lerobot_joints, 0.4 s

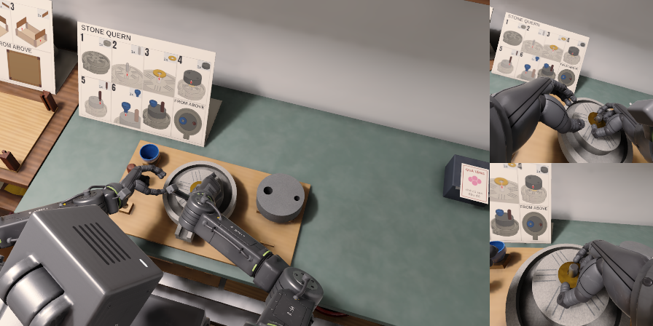R joints 39 14 -73 87 -2 -64 114, 538 54 88, 23 49 -84, 90 -43 0, 28, tips 14 12 91, 13 67 92, 5 38 53, -9 36 47, -18 35 42. L joints 17 53 -52 117 -5 -35 127, 492 132 160, 34 -75 -57, -91 -42 1, 34, tips 13 -16 105, 20 -62 106, 5 -62 105, -8 -33 55, -18 -33 50. Torso joints 854. Base. Camera -14 -215 1219, 50 13 -85, 28 -96 2
{"right_j1.pos": 39.3, "right_j2.pos": 14.2, "right_j3.pos": -73.4, "right_j4.pos": 87.2, "right_j5.pos": -1.8, "right_j6.pos": -63.9, "right_j7.pos": 114.2, "right_grip.pos": 34, "right_thumb_x.pos": 13.9, "right_thumb_y.pos": 12.0, "right_thumb_z.pos": 91.1, "right_index_x.pos": 13.4, "right_index_y.pos": 66.8, "right_index_z.pos": 91.9, "right_middle_x.pos": 5.4, "right_middle_y.pos": 37.9, "right_middle_z.pos": 53.1, "right_ring_x.pos": -8.6, "right_ring_y.pos": 36.4, "right_ring_z.pos": 46.8, "right_little_x.pos": -18.1, "right_little_y.pos": 35.1, "right_little_z.pos": 42.4, "left_j1.pos": 17.3, "left_j2.pos": 53.4, "left_j3.pos": -52.2, "left_j4.pos": 117.2, "left_j5.pos": -5.0, "left_j6.pos": -34.8, "left_j7.pos": 126.6, "left_grip.pos": 42, "left_thumb_x.pos": 12.7, "left_thumb_y.pos": -15.6, "left_thumb_z.pos": 104.9, "left_index_x.pos": 20.0, "left_index_y.pos": -62.3, "left_index_z.pos": 105.6, "left_middle_x.pos": 5.5, "left_middle_y.pos": -62.5, "left_middle_z.pos": 105.0, "left_ring_x.pos": -8.0, "left_ring_y.pos": -33.4, "left_ring_z.pos": 55.4, "left_little_x.pos": -17.7, "left_little_y.pos": -32.9, "left_little_z.pos": 49.9, "t1.pos": 853.8, "forward.pos": 0.0, "left.pos": 0.0, "turn_left.pos": 0.0}

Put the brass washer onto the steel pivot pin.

{"right_j1.pos": 39.5, "right_j2.pos": 15.2, "right_j3.pos": -73.1, "right_j4.pos": 89.0, "right_j5.pos": -1.2, "right_j6.pos": -64.8, "right_j7.pos": 113.9, "right_grip.pos": 46, "right_thumb_x.pos": 13.4, "right_thumb_y.pos": 4.7, "right_thumb_z.pos": 95.8, "right_index_x.pos": 13.5, "right_index_y.pos": 73.4, "right_index_z.pos": 96.4, "right_middle_x.pos": 5.4, "right_middle_y.pos": 37.4, "right_middle_z.pos": 57.1, "right_ring_x.pos": -8.6, "right_ring_y.pos": 35.3, "right_ring_z.pos": 49.3, "right_little_x.pos": -18.1, "right_little_y.pos": 34.1, "right_little_z.pos": 44.9, "left_j1.pos": 17.4, "left_j2.pos": 53.3, "left_j3.pos": -52.3, "left_j4.pos": 117.2, "left_j5.pos": -5.0, "left_j6.pos": -34.9, "left_j7.pos": 126.6, "left_grip.pos": 42, "left_thumb_x.pos": 12.7, "left_thumb_y.pos": -15.5, "left_thumb_z.pos": 104.9, "left_index_x.pos": 19.9, "left_index_y.pos": -62.4, "left_index_z.pos": 105.6, "left_middle_x.pos": 5.4, "left_middle_y.pos": -61.7, "left_middle_z.pos": 105.0, "left_ring_x.pos": -8.1, "left_ring_y.pos": -33.4, "left_ring_z.pos": 55.5, "left_little_x.pos": -17.6, "left_little_y.pos": -33.0, "left_little_z.pos": 49.9, "t1.pos": 853.8, "forward.pos": 0.0, "left.pos": 0.0, "turn_left.pos": 0.0}
